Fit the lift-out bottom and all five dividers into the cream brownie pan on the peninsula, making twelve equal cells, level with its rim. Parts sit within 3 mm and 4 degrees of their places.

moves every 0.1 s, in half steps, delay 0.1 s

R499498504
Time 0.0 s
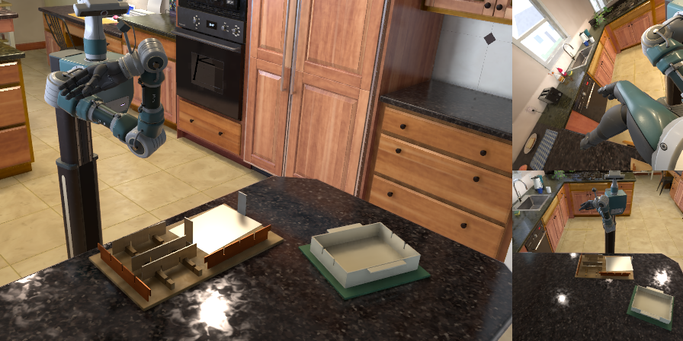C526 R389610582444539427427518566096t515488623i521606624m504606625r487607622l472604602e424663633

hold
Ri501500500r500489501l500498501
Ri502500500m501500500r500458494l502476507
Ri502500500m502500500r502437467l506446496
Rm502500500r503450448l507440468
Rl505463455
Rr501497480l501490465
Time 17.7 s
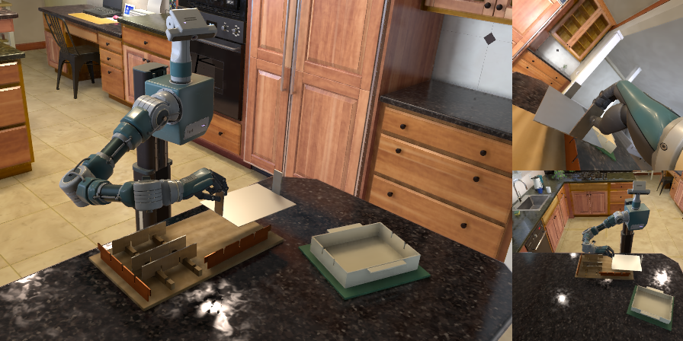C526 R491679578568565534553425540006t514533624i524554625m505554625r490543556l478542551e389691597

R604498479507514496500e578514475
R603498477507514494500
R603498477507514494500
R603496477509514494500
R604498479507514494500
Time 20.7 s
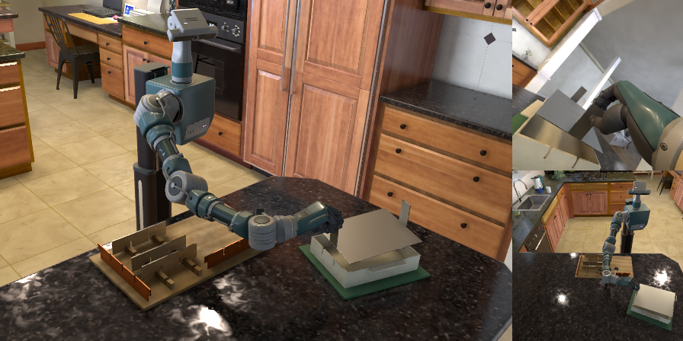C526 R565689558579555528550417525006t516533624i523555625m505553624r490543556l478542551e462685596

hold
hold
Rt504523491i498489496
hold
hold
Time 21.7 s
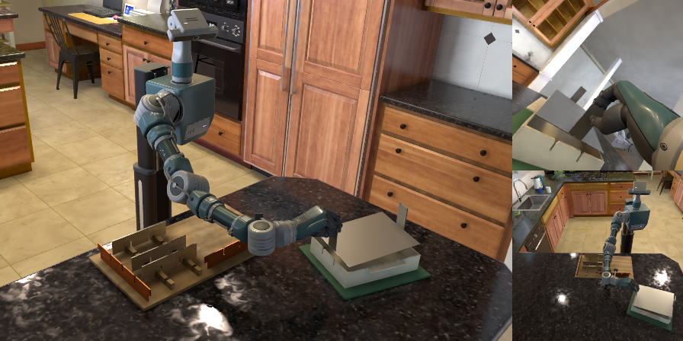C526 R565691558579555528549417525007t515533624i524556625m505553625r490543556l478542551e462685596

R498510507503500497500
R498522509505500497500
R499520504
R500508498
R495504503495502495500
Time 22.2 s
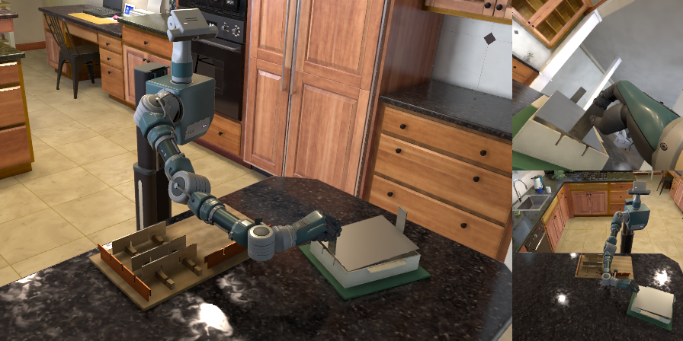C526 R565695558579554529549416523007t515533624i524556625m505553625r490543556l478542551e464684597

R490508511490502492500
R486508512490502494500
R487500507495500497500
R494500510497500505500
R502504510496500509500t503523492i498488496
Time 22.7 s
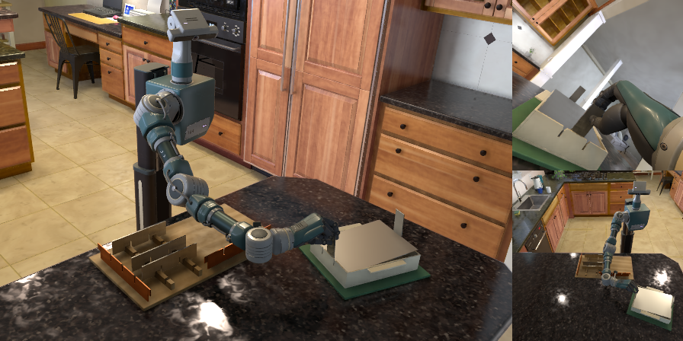C526 R564697558580555525548417528006t515533624i524556625m505553625r490543556l478542551e461688597

R504510509496500509500
R501514506
R499516506500500500500
R499516506500500500500
R499520506
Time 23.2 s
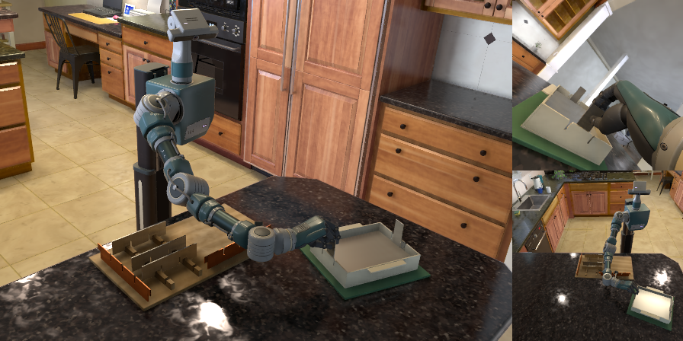C526 R565702559576561523554422530007t514533624i524556626m505553625r490543556l478542551e462687597

R499522506500500500500
R498514507
R498502507
Rt504523491i497487495
hold
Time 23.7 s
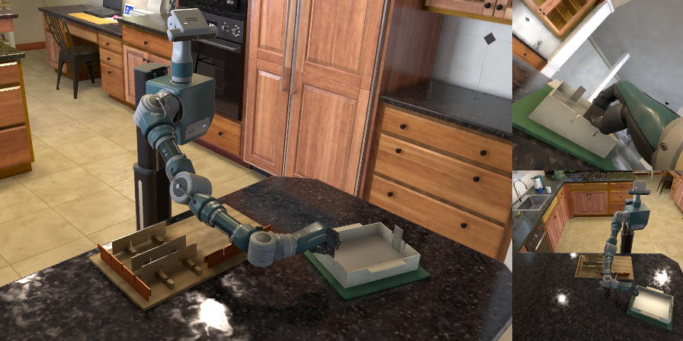C526 R565706559575562523555422530007t515533624i524556626m505553625r490543556l478542551e464687598

R498500507498500500500t503517494i497490496m500491495
Rt501506499i499497499m500497499
Rt500499500i500501500m500501500
Rt500498500i500501500m500501500
Rt500497500i500501500m500501499
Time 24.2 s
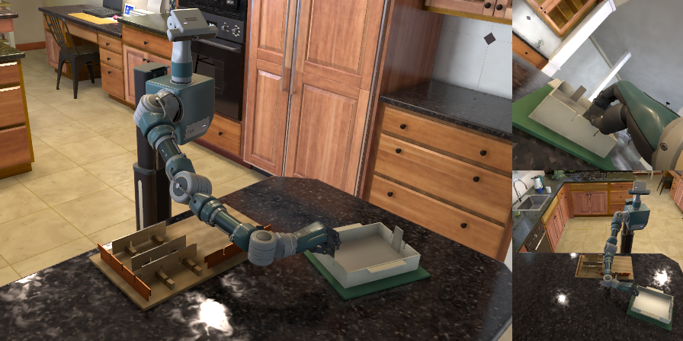C526 R566706559574563522556423531009t515533624i525558626m505555626r490543556l478542551e464687598

Rt500496500i500501499m500502499
Rt500493500i500506499m499507499r500499501l500499501
Rt501492501i500507499m500509500r500499502
Rt501491502i499505500r500498506l501498505
Rt501491502i499501500m501503501r500499504l501499504
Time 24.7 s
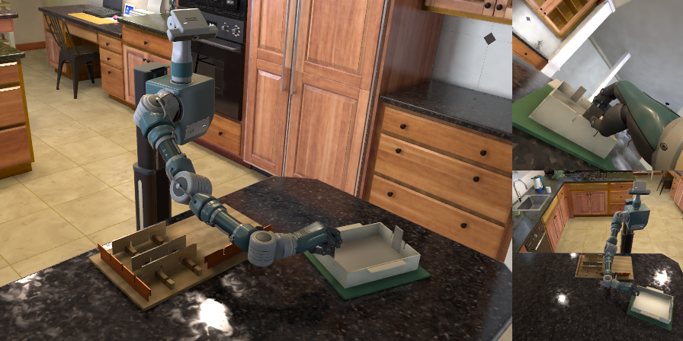C526 R566706559575562522555423531018t514531623i525564625m505563625r490542557l478541552e464687598

Rt501491502m501500500l501498504
R497500505t502490502r500500502l501499503
R497496505t502490502
R497480505500500500500t502490502r500500502l500500502
R495460503r500500502
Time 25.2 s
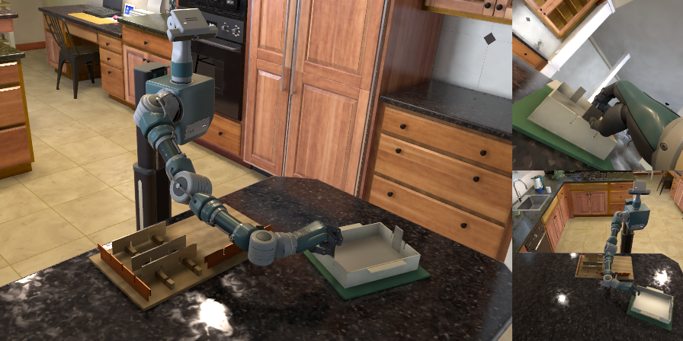C526 R566705559575562523555423531022t515528624i524565625m506565625r490541563l479538558e463687598

R490438500500506502500t501494501r500500502e465502484
R485430497501514506500t499505499r500500502l500501501
R474446496502524510500t499508499
R469466491503532514500t499508499r500499501
R466480488506534515500
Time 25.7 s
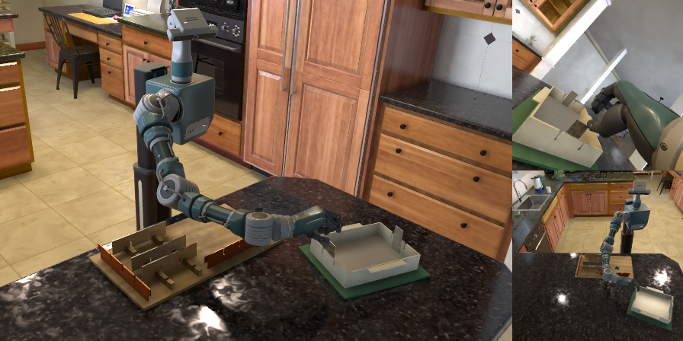C526 R562692557573567514563426523024t515526625i524565625m506565625r490541565l479539559e448691593

R466484488506536515500
R466490488508536515500
R467492490509536512500
R466494488509534512500
R467496490511534512500
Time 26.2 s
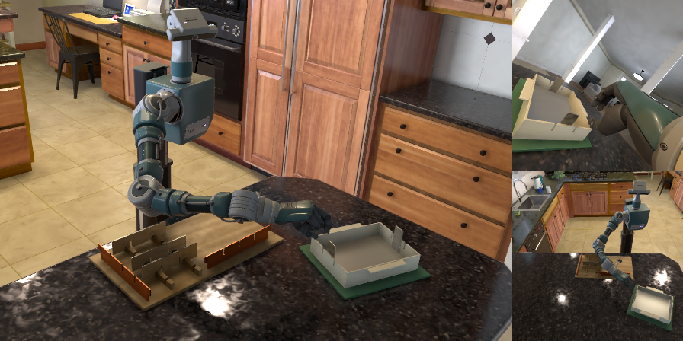C526 R553690552565576496575435496021t515529624i524565625m506565625r490540566l479539559e430687587

R466496488513534511500
R469496489513534511500
R468496487515536511500
R468498487515536511500
R467498483514536509500
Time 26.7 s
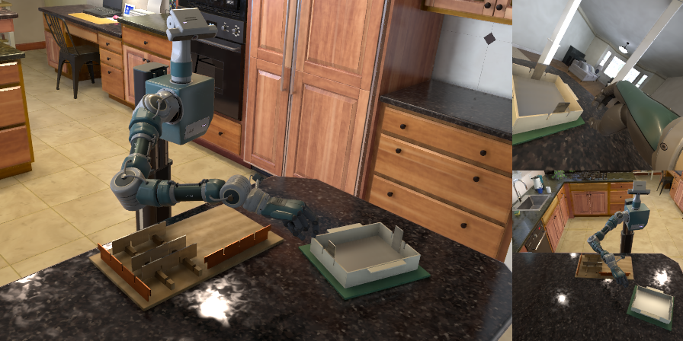C526 R544690548554583487576445465021t515529624i524565625m506565625r490540566l479539559e422682585

R467496483514536509500e492500500
R465498484516536506500e496498499
R467496483515536504500e498498499
R468498485517536504500
R467496483517536504500
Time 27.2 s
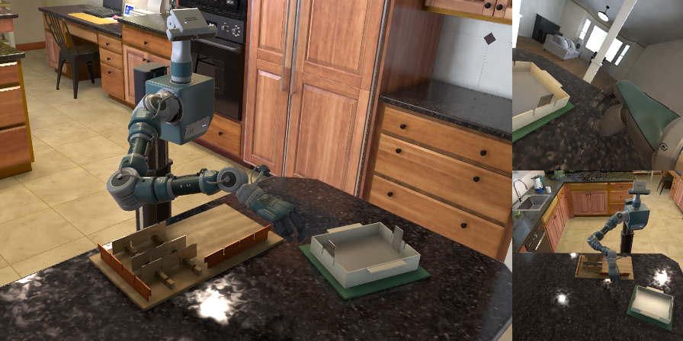C526 R535690542544588483562456436021t515529624i524565625m506565625r490540566l479539559e421682585

R467498483517536502500
R467498483516536500500
R465498484516536500500
R465498484516536500500
R465498484516536498500
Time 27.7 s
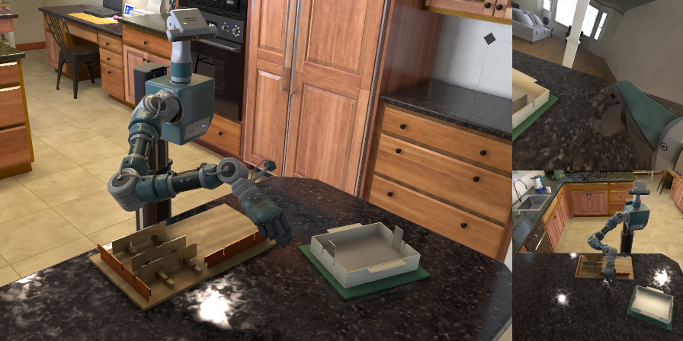C526 R526690537538591483538468413021t515529624i524565625m506565625r490540566l479539559e422683585

R467498483516536496500
R465498484515534494500
R465498484515534492500
R463500482515536492500
R465500484515536492500
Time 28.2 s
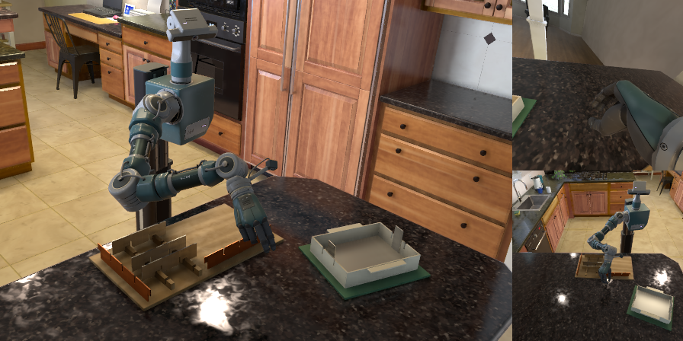C526 R517690532538591484507480402021t515529624i524565625m506565625r490540566l479539559e423684585

R465500484514536490500e500498500
R466502486512536489500
R468506485510532489500
R472510488508528492500
R479514491506522492500
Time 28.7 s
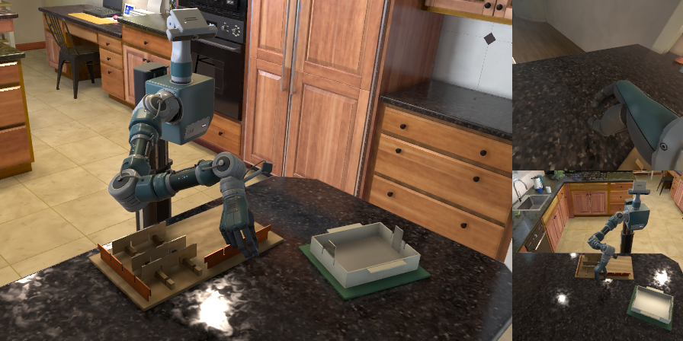C526 R509691527541589482475492403021t515529624i524565625m506565625r490540566l479539559e422684586

R485518497505514495500
R492514500
R496504501500502500500
hold
hold
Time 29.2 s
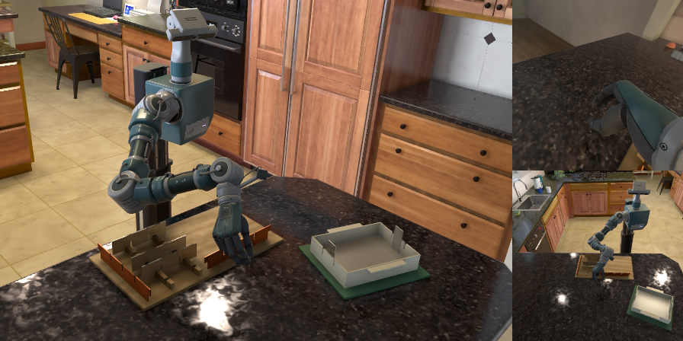C526 R506694526542589481467496406021t515529624i524565625m506565625r490540566l479539559e422685586

hold
hold
hold
R502498501
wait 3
B500500499
B498503492
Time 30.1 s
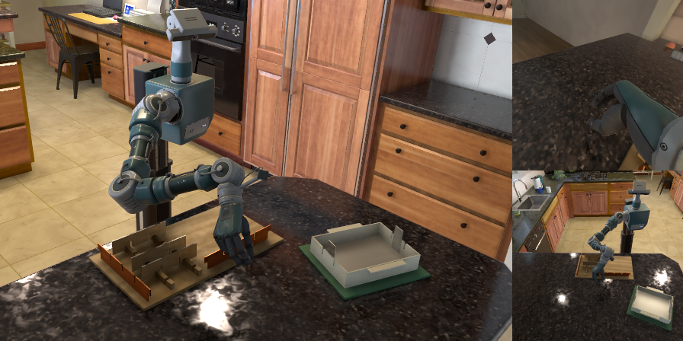C526 R507694526542589481467496406021t515529624i524565625m506565625r490540566l479539559e422685586

B496508479
B494514462
B492520447
B490525436
R499498504 B489528429
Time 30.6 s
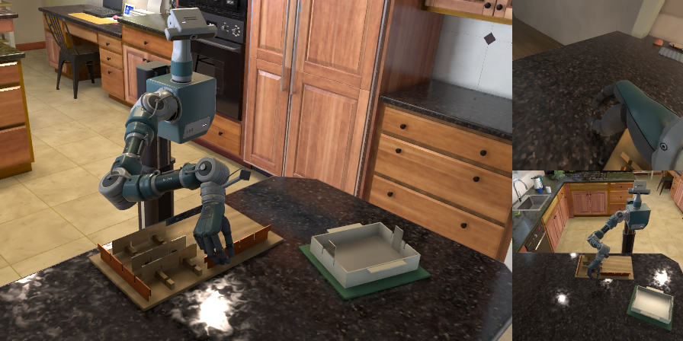C526 R486694525540589476456496410021t515529624i524565625m506565625r490540566l479539559e406685597

B489529425
B490529425
B490527429
B491524436
B492520446
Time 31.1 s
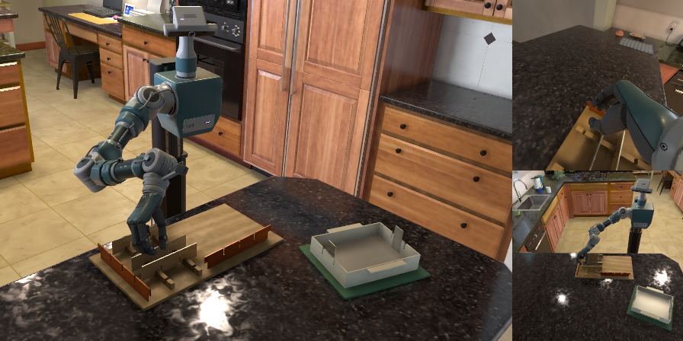C526 R441694533532589467434496425021t515529624i524565625m506565625r490540566l479539559e383685622

B494515459
B496509474
hold
hold
hold
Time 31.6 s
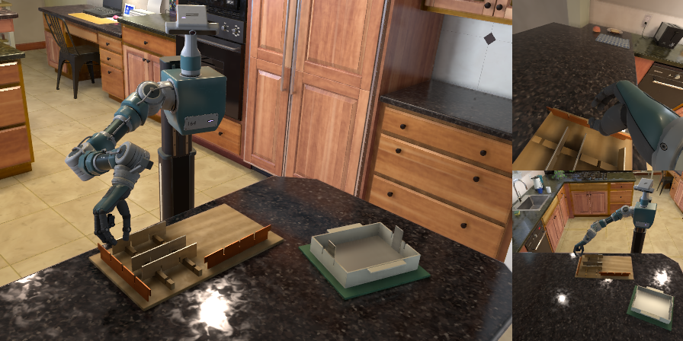C526 R423694539529588463426496432021t515529624i524565625m506565625r490540566l479539559e377685631

hold
hold
hold
hold
hold
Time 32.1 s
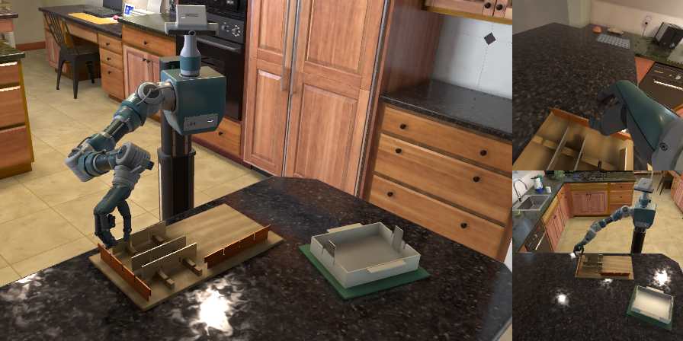C526 R423694539529589463426496432021t515529624i524565625m506565625r490540566l479539559e377685631

hold
R499500504
R494510510500502500500
R489524513
R489534513500502500500
R494540508
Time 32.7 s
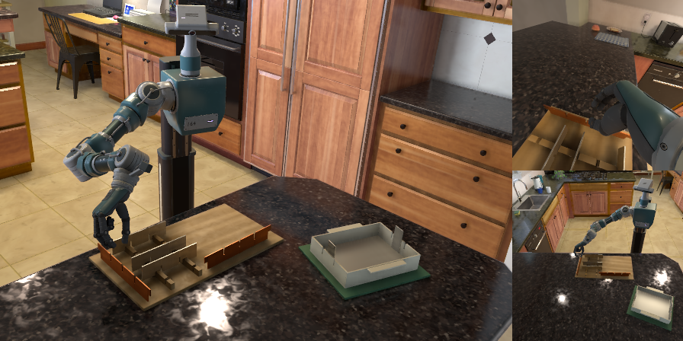C526 R421699540528589463426496433021t515529624i524565625m506565625r490540566l479539559e374687633

R499542504
R503542503
R501542504
R501540504
R501536504
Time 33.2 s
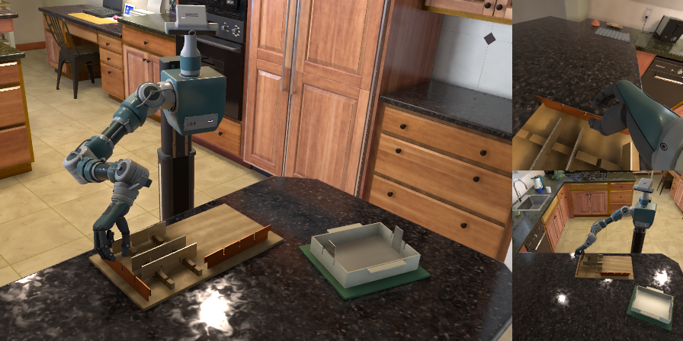C526 R421710540528589463426496433021t515529624i524565625m506565625r490540566l479539559e373691636

R501528504
R501518504
hold
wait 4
R500496502
hold
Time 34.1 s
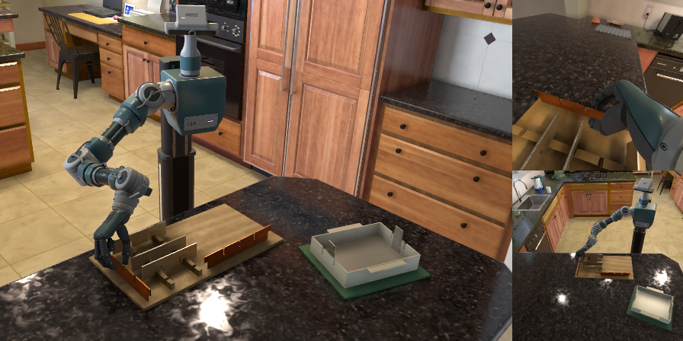C526 R421714540528589463426496433021t515529624i524565625m506565625r490540566l479539559e373692637

hold
hold
Rt500504500i500496500m500496500
hold
Rt500504500i500495500m500496500
Rt500504500i500495500m500495500
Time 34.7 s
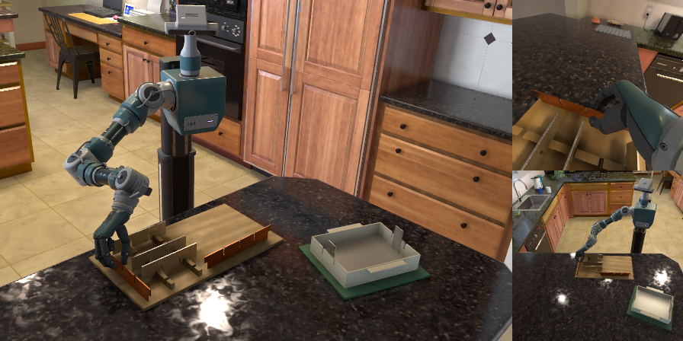C526 R421714540528589463426496433013t515533624i524560625m506561625r490540566l479539559e373692637

Rt500504500i500495500
Rt500504500i500495500m500495500
Rt500505500i500495500m500495500
Rt500505500i500495500m500495500
Rt500505500i500496500m500496500
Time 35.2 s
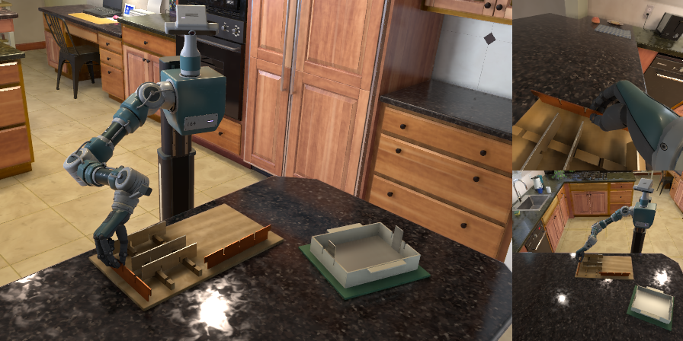C526 R421714540528589463426496433001t515538625i524553626m506554626r490540566l479539559e373692637

Rt500504498i499498499m500499499
R502500501t501508497i499497498m500497498r500501498l500500498
Rt501510496i498496498m499496497r500500497l501500497
Rt501510497i499495498m499495498
Rr500500497l501501497
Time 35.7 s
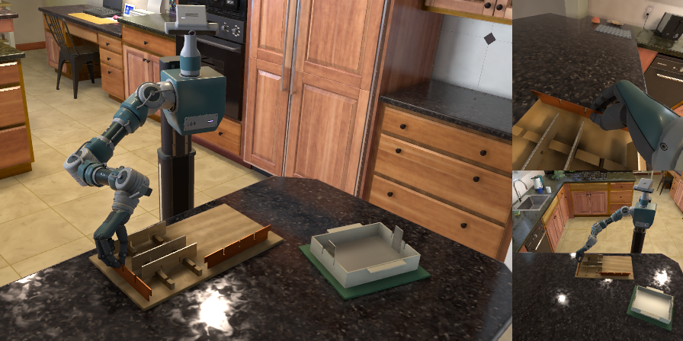C526 R421714540528589463426496433000t515539624i524553626m506553625r490540563l479539557e374692637

Ri499494498r500500497
Rl500500498
Rr500500497l500500498
R500488502
R500470502r499501497l500501498
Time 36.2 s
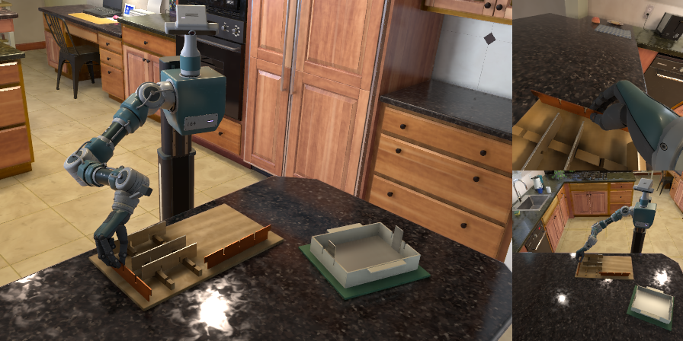C526 R421714540528589463426496433000t515539625i524553625m506553625r491540559l479540553e374692637

R500446502e497478488
R499426504
R497412497498496500500m500496498r500501499l500501499
R494404483498492500500
R487414464498482499500
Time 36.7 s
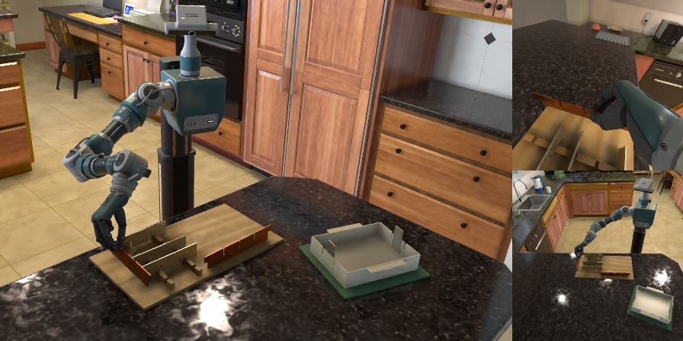C526 R421695538529589463427495431000t515539625i524553626m506553625r490541557l478542552e374686633

R480436445497472497500r500502499l500500499
R475460432495468497500
R472478427495466497500
R475492432495466497500
R479496439495470497500
